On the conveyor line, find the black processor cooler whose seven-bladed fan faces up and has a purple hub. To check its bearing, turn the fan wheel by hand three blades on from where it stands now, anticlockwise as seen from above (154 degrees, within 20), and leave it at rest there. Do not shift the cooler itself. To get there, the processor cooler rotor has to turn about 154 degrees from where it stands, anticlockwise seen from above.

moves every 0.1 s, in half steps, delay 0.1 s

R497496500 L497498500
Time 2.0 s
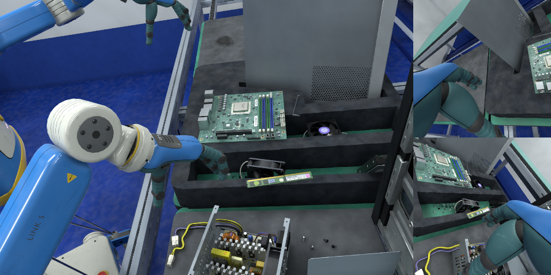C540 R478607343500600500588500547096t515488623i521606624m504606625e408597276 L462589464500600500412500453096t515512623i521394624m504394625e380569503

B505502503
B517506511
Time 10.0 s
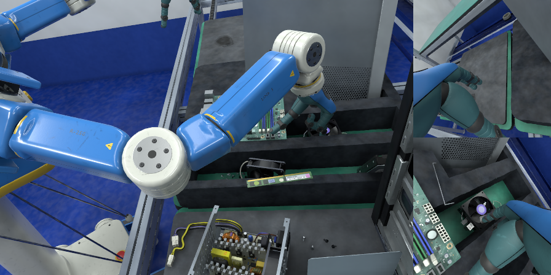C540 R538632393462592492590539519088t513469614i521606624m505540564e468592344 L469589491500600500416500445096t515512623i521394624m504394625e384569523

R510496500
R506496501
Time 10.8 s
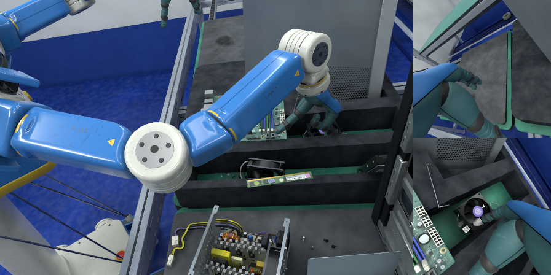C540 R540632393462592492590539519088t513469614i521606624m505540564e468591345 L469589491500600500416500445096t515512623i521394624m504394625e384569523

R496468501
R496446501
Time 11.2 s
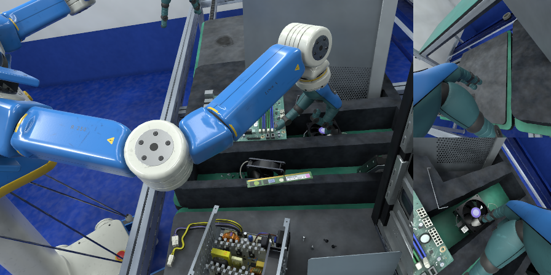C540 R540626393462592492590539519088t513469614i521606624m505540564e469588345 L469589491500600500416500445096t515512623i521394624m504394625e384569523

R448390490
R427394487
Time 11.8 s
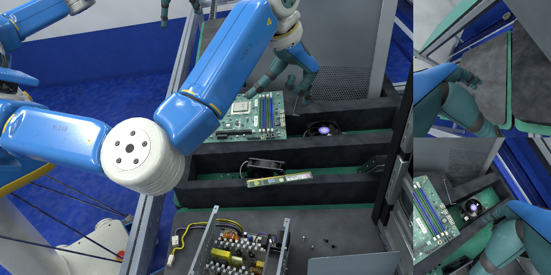C540 R522601389463592492590538519088t513469614i521606624m505540564e465577330 L469589491500600500416500445096t515512623i521394624m504394625e384569523

hold
hold
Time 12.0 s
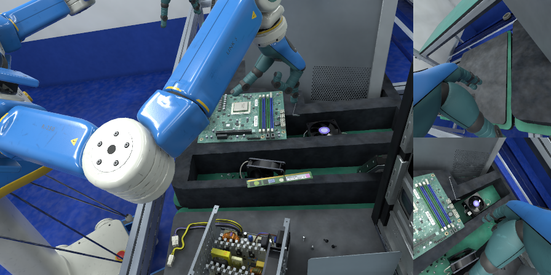C540 R519600388462592492590539519088t513469614i521606624m505540564e464576329 L469589491500600500416500445096t515512623i521394624m504394625e384570523

hold
hold
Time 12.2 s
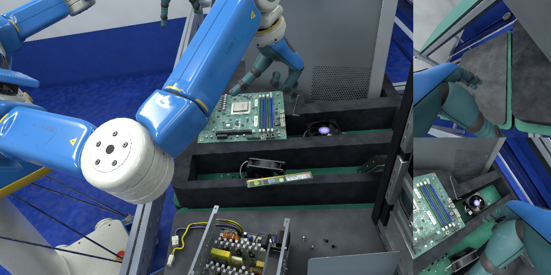C540 R519600388462592492590539519088t513469614i521606624m505540564e464576329 L469589491500600500416500445096t515512623i521394624m504394625e384569523

hold
hold
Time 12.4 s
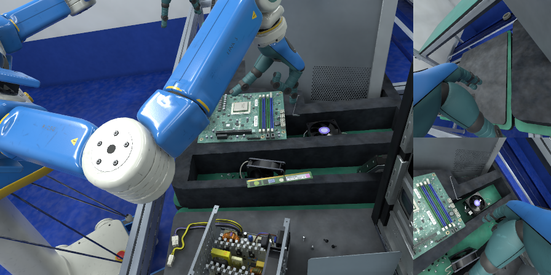C540 R519600388462592492590539519088t513469614i521606624m505540564e464576329 L469589491500600500416500445096t515512623i521394624m504394625e384569523

hold
hold
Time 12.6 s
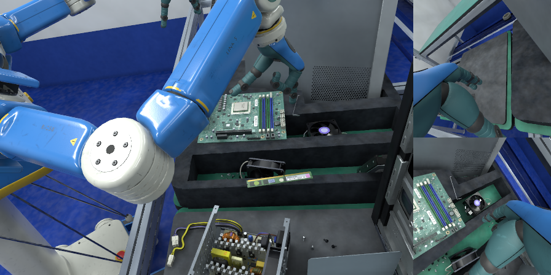C540 R519600388462592492590539519088t513469614i521606624m505540564e464576329 L469589491500600500416500445096t515512623i521394624m504394625e384569523

hold
hold
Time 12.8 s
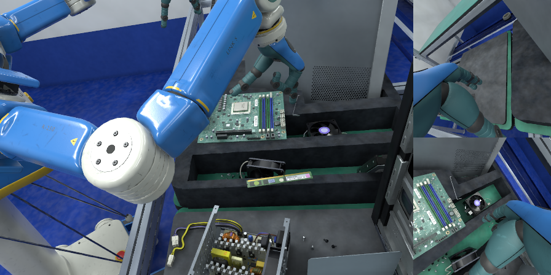C540 R519600388462592492590539519088t513469614i521606624m505540564e464576329 L469589491500600500416500445096t515512623i521394624m504394625e384569523

hold
R497496500
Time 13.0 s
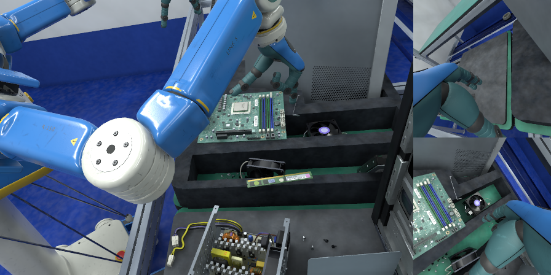C540 R519600388462592492590539519088t513469614i521606624m505540564e464576329 L469589491500600500416500445096t515512623i521394624m504394625e384569523

hold
hold
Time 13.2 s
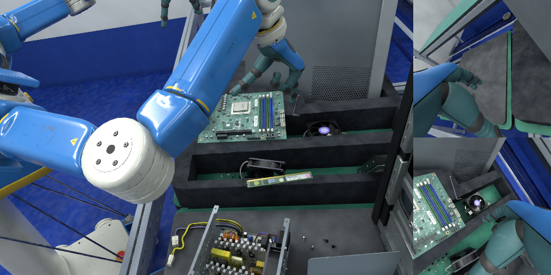C540 R519600388462592492590539519088t513469614i521606624m505540564e464576329 L469589491500600500416500445096t515512623i521394624m504394625e384569523

done
